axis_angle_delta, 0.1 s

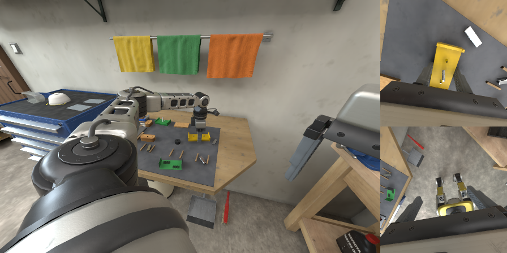R 278 29 281, 0 0 -100, 0 -100 0, 110. L 438 502 17, 0 0 -100, -55 -84 0, 49. Base. Head 56 32. Camera 90 74 431, 47 70 -54, 83 -56 0

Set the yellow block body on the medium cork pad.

right position: 0.0 0.0 0.0
left position: -0.2 0.2 1.3; rotation: 0.02 -0.86 0.51 0.1; gripper: 4.1
base: 0.0 0.0 0.0
